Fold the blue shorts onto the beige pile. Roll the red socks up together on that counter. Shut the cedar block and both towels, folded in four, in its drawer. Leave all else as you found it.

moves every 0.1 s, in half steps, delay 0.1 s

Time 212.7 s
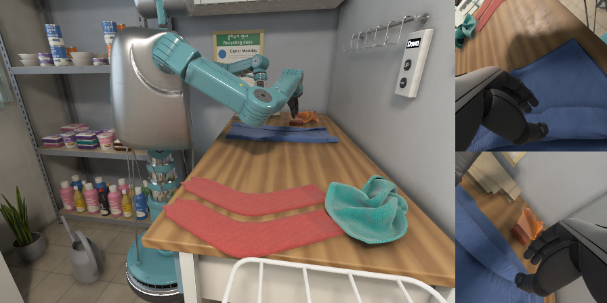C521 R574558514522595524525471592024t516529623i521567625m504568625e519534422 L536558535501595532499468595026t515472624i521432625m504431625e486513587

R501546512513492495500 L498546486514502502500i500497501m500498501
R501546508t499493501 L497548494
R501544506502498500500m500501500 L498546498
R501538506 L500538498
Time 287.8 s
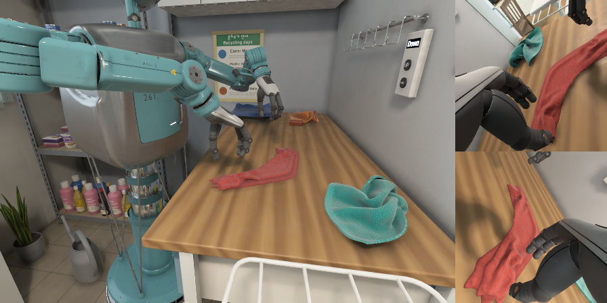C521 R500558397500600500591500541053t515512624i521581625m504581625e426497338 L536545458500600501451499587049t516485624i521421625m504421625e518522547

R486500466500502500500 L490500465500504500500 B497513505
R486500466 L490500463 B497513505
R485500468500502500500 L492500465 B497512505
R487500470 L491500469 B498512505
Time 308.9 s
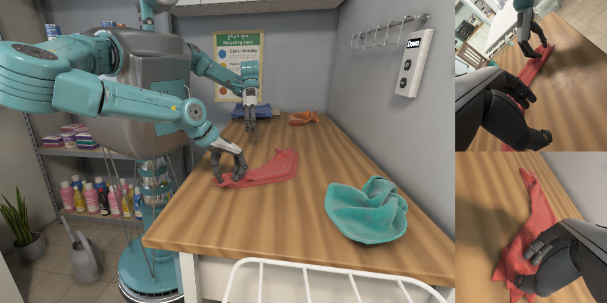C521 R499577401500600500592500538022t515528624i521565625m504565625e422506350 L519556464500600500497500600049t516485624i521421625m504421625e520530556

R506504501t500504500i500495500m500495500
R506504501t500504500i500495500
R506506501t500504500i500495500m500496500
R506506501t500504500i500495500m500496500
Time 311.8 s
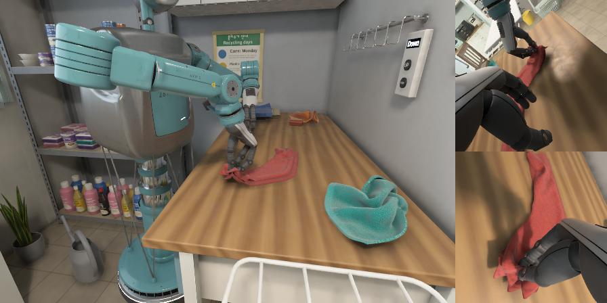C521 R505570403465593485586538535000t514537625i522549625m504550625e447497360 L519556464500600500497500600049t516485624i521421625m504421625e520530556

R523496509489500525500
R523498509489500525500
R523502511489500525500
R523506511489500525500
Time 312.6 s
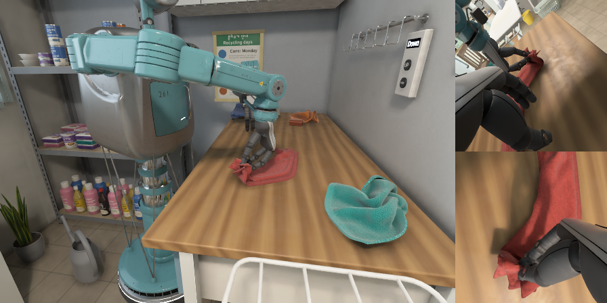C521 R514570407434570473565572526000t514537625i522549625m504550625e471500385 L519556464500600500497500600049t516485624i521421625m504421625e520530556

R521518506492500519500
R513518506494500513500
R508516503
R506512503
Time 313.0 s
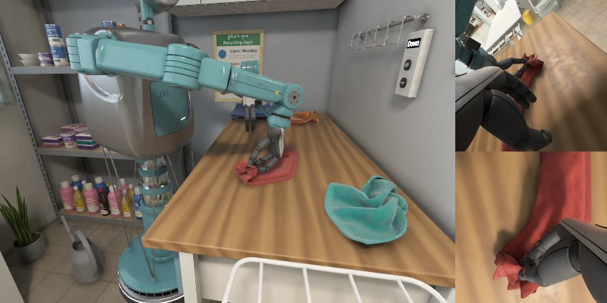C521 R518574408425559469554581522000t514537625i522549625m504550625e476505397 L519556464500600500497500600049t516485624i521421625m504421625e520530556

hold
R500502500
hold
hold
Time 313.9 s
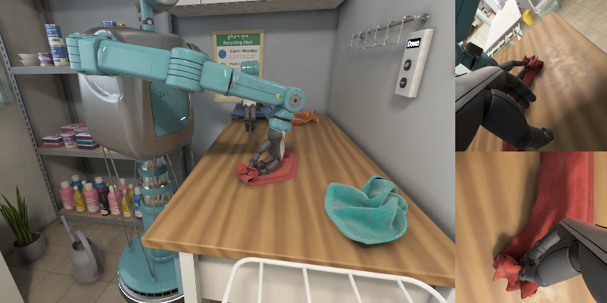C521 R518575408425559469555581522000t514537625i522549625m504550625e476506398 L519556464500600500497500600051t531478625i522410625m504414627e520530556

Lt539435461i505452476m501439481
Lt503432453i503470481
Lt485452466i502488489m501475485
Lt485476482i501493493m500490492
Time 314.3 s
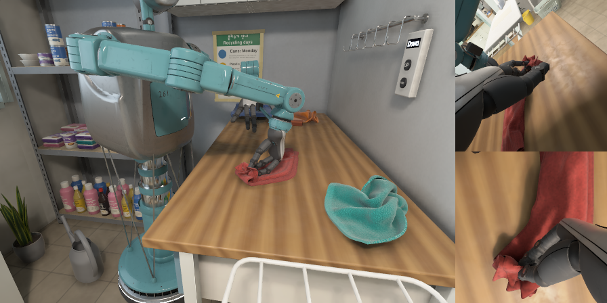C521 R518575408425559469555581522000t514537625i522549625m504550625e476506398 L519556464500600500497500600030t565403578i526362603m505354610e520530556

Lt493497499i497506506m499501501
Lt498516511i491537524m499543518
Lt490531515i491570528m500590503
Lt478543509i495579516m502595467
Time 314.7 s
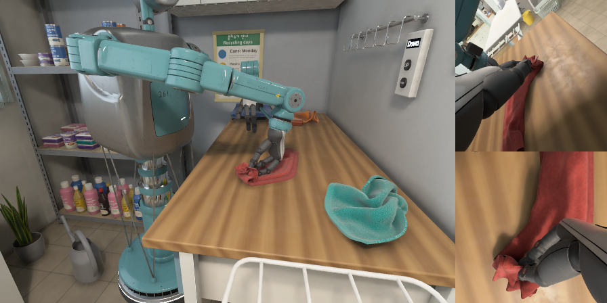C521 R518575408425559469555581522000t514537625i522549625m504550625e476506398 L519556464500600500497500600001t554410585i518392623m503395625e520530556

Lt468545496i499560502m503562454
Lt477531494
Lt485518494i500509498
Lt493506499i500504499m500501494
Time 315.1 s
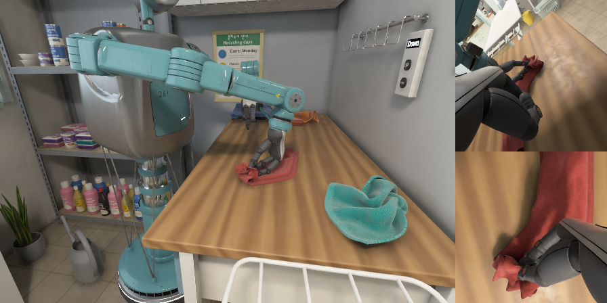C521 R518575408425559469555581522000t514537625i522549625m504550625e476506398 L519556464500600500497500600000t524454581i517450625m506457580e520530556

L498500496t497501499i500503499m500500495
L492500479494498499500t498501499
L485500458488496499500m500500498
L475502433482496498500
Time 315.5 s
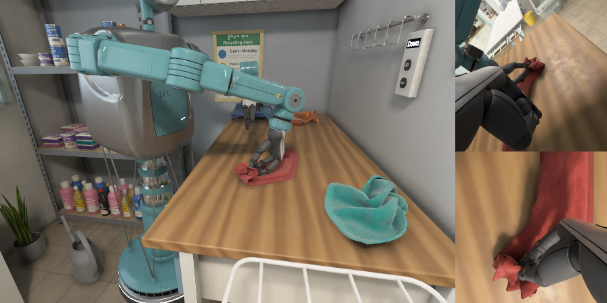C521 R518575408425559469555581522000t514537625i522549625m504550625e476506398 L517556460501600496496504600000t521455580i517452625m506457575e520532553

L469502414476494497500
L470506410474492497500
L471506416472492497500
L474508423472492497500
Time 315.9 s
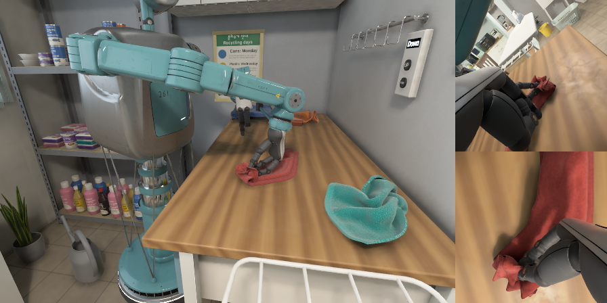C521 R518575408425559469555581522000t514537625i522549625m504550625e476506398 L512557441503598478491522597000t521455580i517452624m506457575e517541541

L480510429472492497500
L483512438472492497500
L484512444474492497500
L487512454474492497500
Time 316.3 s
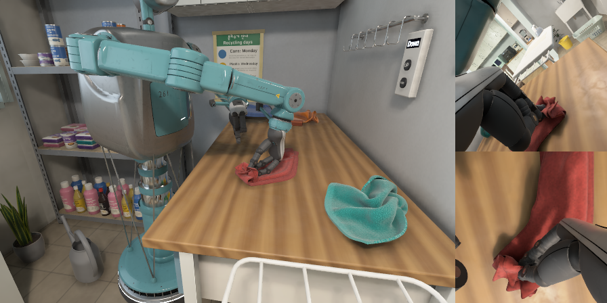C521 R518575408425559469555581522000t514537625i522549625m504550625e476506398 L508559426507592460486540591000t521455580i517452624m506457575e509550534

L490512463474492497500
L495514471480494498500
L499516476
L505520476496498500500
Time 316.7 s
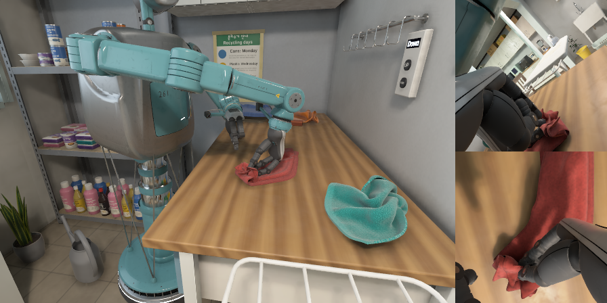C521 R518575408425559469555581522000t514537625i522549625m504550625e476506398 L507562419510585449483552584000t521455580i517452624m506457575e501556532

L511524477498500500500
L512526481
L514526485
L511524491
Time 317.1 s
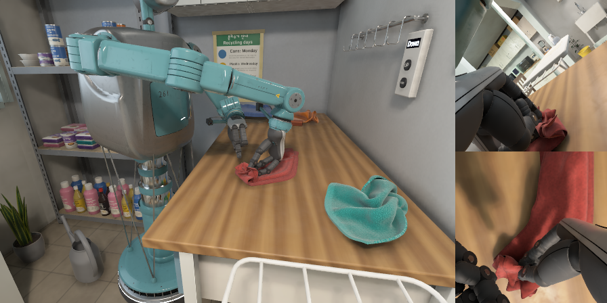C521 R518575408425559469555581522000t514537625i522549625m504550625e476506398 L509567414510585448484553583000t521455580i517452624m506457575e501557530

L509520495
L506518499
L506516499
L506516501
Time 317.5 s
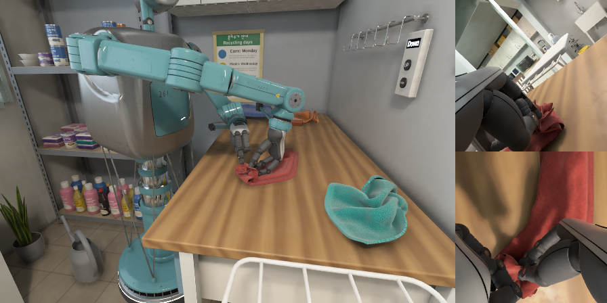C521 R518575408425559469555581522000t514537625i522549625m504550625e476506398 L511571414510585448484553583000t521455580i517452624m506457575e500557530

L504516500
L504514498
L504512498
L502508500
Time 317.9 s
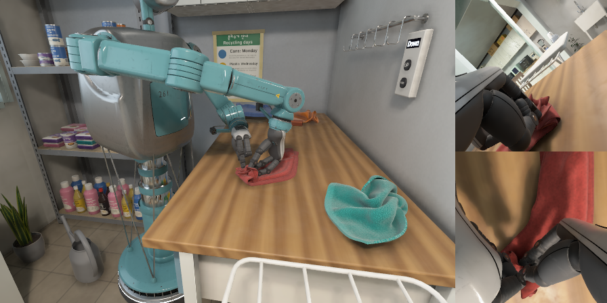C521 R518575408425559469555581522000t514537625i522549625m504550625e476506398 L512574414510585448484553583000t521455580i517452624m506457575e500557530

L500508500
hold
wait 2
Li500499500
hold
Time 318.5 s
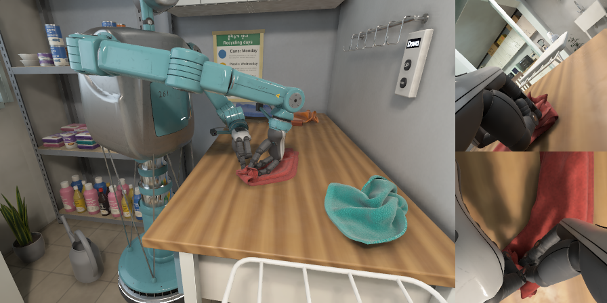C521 R518575408425559469555581522000t514537625i521549625m504550625e476506398 L512575414510585448484553583000t521455580i517452624m506457575e500557530

hold
Li500501500
Li500502500
hold
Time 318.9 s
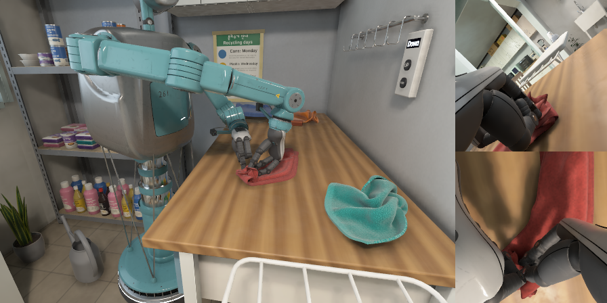C521 R518575408425559469555581522000t514537625i521549625m504550625e476506398 L512575414510585448484553583000t521455580i517452624m506457575e500557530

Li500499500
Li500499500
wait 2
L502502498
hold
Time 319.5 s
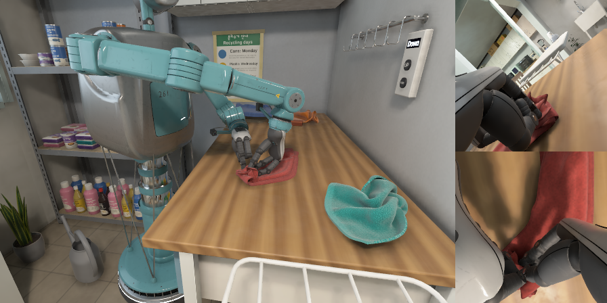C521 R518575408425559469555581522000t514537625i521549625m504550625e476506398 L512575414510585448484553583000t521455580i517452624m506457575e500557530

L502502496
Li500501499
L500502498i500502499
Li500503499
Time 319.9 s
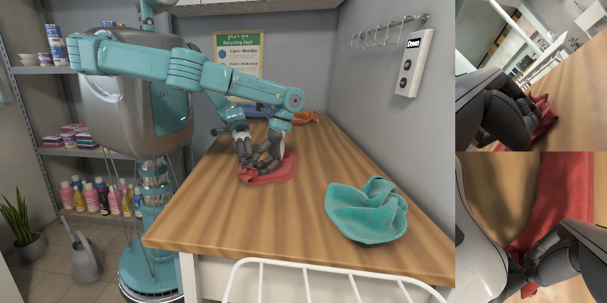C521 R518575408425559469555581522000t514537625i521549625m504550625e476506398 L512575413510585448484553583000t521455580i518454623m506457575e500557530

Li501504499
Li501505498
hold
Li500503498
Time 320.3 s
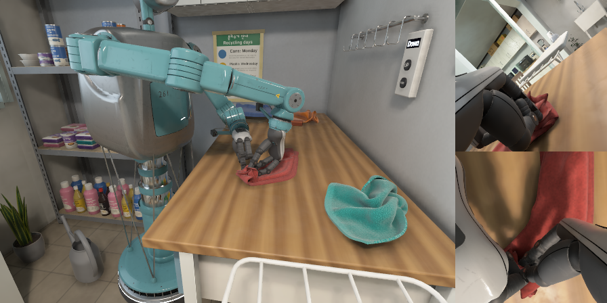C521 R518575408425559469555581522000t514537625i521549625m504550625e476506398 L512575413510585448484553583000t521455580i519459621m506457575e500557530

Li500502499
Rt506538481i497477488m501490494 Li500502499
R500498500t504525489i498488494m501497497
R498496498t502506497i499504499m500507500 Li500502499
R496494498t502496499i500512501m500511501
Rt502493500i501514501m500511501 Li500502499
R498496500t502491501i501509499m500509501
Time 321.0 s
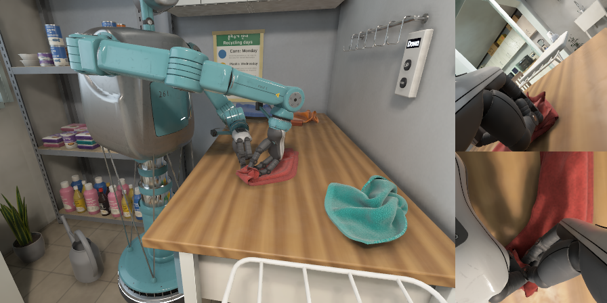C521 R518574408425559469555581522004t514538623i521558626m504558625e476505397 L512575413510585448484553583000t521455580i519460621m506457575e500557530

R496496500t501491501i500503499m500506500 Li499495503
Rt502492501i500499499m499505501 Li498492504
Rt502492501i500498500 L506506501502498502500i499492503
Rt502494501i500501500m500504501 L506506501i499497501m500499499
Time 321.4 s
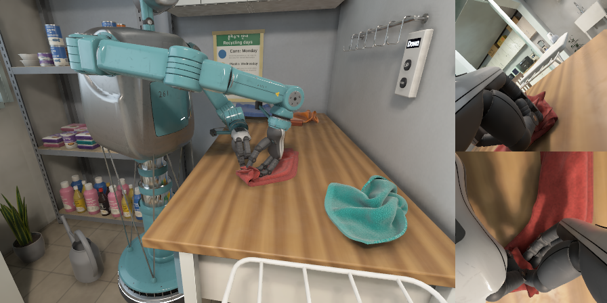C521 R517573408425559469554581522013t514535623i521563625m504563625e476505396 L512575413511584448484554583000t521456580i518455624m506457575e500557530

Rt502502500i500499500m500501500 Li500499500
Rt502508498i500495498m500498499
Rt503513496i499491497m500496498
Rt503512496
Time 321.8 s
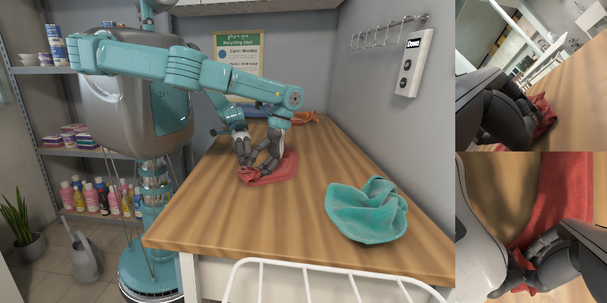C521 R517573408425559469554581522006t514539622i521560624m504562624e476505396 L512575413511585448483553583000t521456580i518455624m506456573e499557530

R500500502t502507498 L502500498m501500501
Rt502505499i500497499m500499500
R502500502t502503499i500498499m500500501
R506500505t502492502i501506501m500507502 Li499497501m500500502
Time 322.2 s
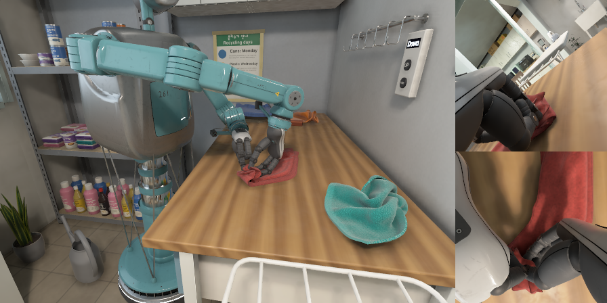C521 R517573408425559469554581522002t514542622i521559624m504560624e476505396 L512576413510585448483553583000t521456580i518455624m507457574e500557530

R513498508t501478503i501516502m500516502
R519496508t501471503i500521502m500517501
R519494506502500496500t502472501m500519500 Lm499499501
R514492502509500489500t502478499m500518500
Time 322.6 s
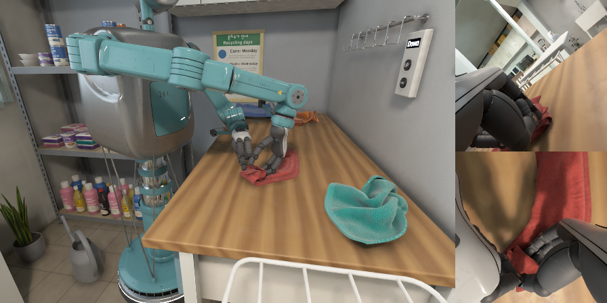C521 R521572409426560470555580522040t513519624i521577626m504571624e477505401 L512575413511585448483553583000t521456580i517453624m506457575e500557530

R510486497516500482500t503485499i500505500m500517501 Li500499500
R507478495521500476500t503490499m500513500 Lm500499500
R503472492523502472500t501501500m500508500 Lm500500499
R499472492523502470500t499507501i500500499m501500500
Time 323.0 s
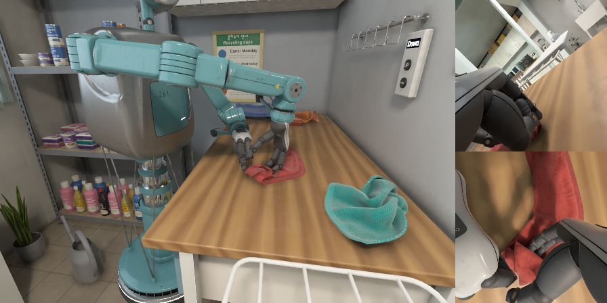C521 R523568409437575479567566533065t516504623i521582626m504588625e472501386 L512576413510585448483553583000t521456580i518454624m506456575e500557529

R497478492521504470500t499508501i500499500m500494501 Li500498501
R495488491519504470500m500493501
R493494491518504468500m500494500
R491496493518506468500m500497500
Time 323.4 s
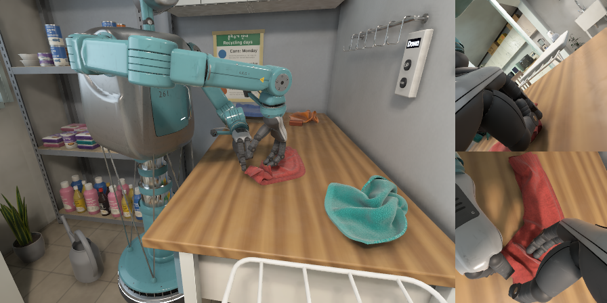C521 R523566407456589492581544539054t515512624i521581626m504582626e460501371 L512575413510585448483553583000t521456580i518453624m506456575e500557529

R489496493518506468500
R487496492518506468500
R483498492518506468500
R481498492518506468500
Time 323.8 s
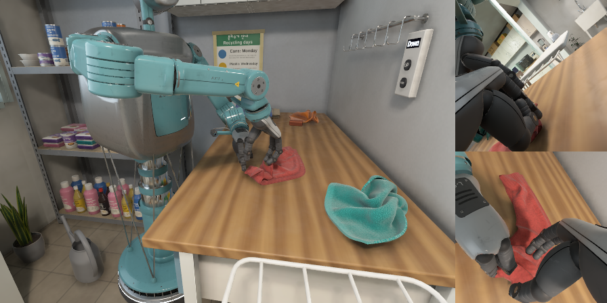C521 R521565406478597506590518539053t516512624i521581626m504581625e446504360 L512575413510585448483553583000t521456580i518452625m506456575e500557529

R479498492518504468500
R477500493516504468500
R479500494516504470500
R483502494513504475500
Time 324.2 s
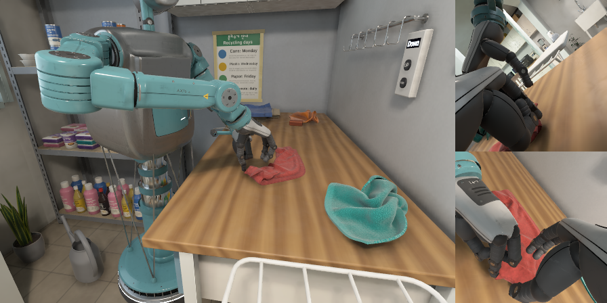C521 R517565405505598520592488536053t515512624i521581626m504581625e431508353 L512575413510585448483553583000t521456580i518452625m506456575e500557529

R486502496510502485500
R492500499505502492500
hold
hold
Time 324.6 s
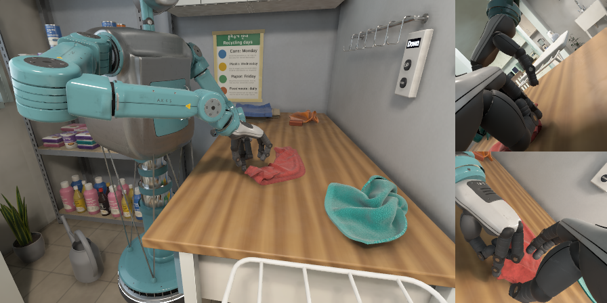C521 R515565405510597522592482535053t515512624i521581626m504581625e426510352 L512575413510585448483553583000t521456580i518452625m506456575e500557529

L498494500
L496488502
L493482505
L493480511
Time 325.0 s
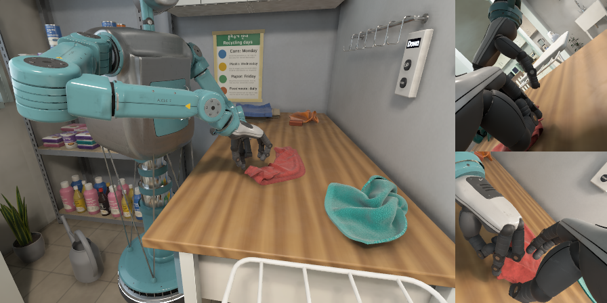C521 R515565405510597522592482535053t515512624i521581626m504581625e426510352 L511573413510585448483553583000t521456580i518452625m506456575e500557530

L490480515
L490482515
L492482517508502501500
L494482521518502502500
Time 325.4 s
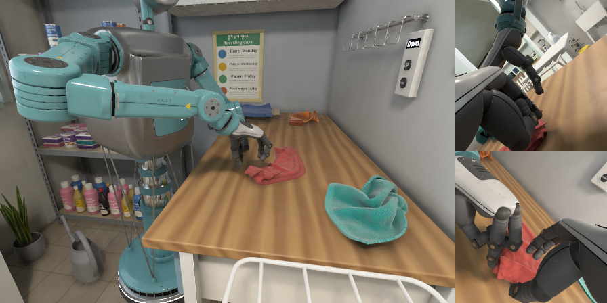C521 R515565405510597522592483535053t515512624i521581626m504581625e426510352 L509569417510586450483551584000t521456580i518452625m506456575e501557532

L497484528522502502500
L498486536524502505500
L499486546526502505500
L498486552528502505500
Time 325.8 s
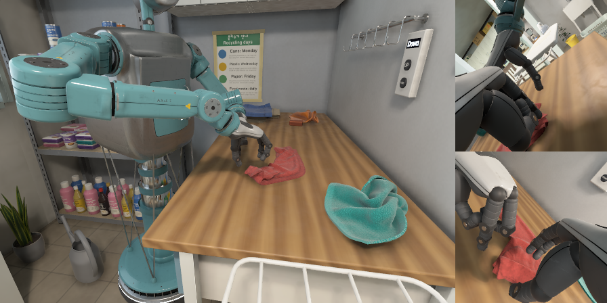C521 R515565405510597522592483535053t515512624i521581626m504581625e426510352 L509566425507594465483535592000t521456580i518452625m506456575e507552533

L501488559528502505500
L503490563526502505500
L502494555522502504500
L501496540516502502500
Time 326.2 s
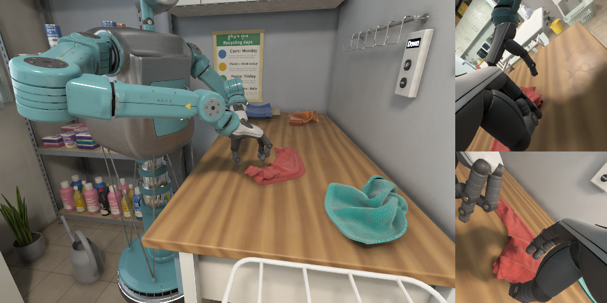C521 R515565405510597522592483535053t515512624i521581626m504581625e426510352 L509564438503598483483518597000t521456580i518452625m506456575e512547537

L502498522
hold
hold
hold
R506506505494500499500t500502500i500499500m500499500 L510500503
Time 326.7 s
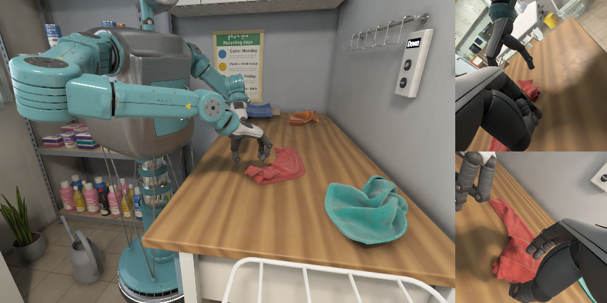C521 R515565405510597522592483535053t515512624i521581626m504581625e426510352 L509564441503599486484514598000t521456580i518452625m506456575e513546539

R511512509488500497500t500510499i500493499m500496499 L519500506
R517518514482498496500t500503500i500498500m500499500 L529502509502500502500
R517520514479498494500t500511499i500493499m500495499 L533502512
R511522509483500494500t500497500i500502500m500501500 L531500512e510484517
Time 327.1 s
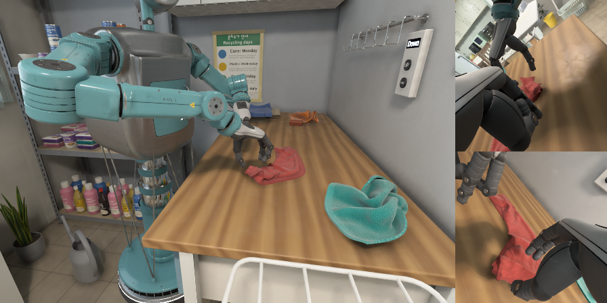C521 R518568407512598513591484537045t516518624i521577625m504579625e430512354 L513564443502599487484513598000t521456580i518452625m506456575e514544541

R504522504490500497500i500502500 L523500509e508486515
R502522502496500498500 L515500506
R500522500 L515500506
R500520500 L513500506
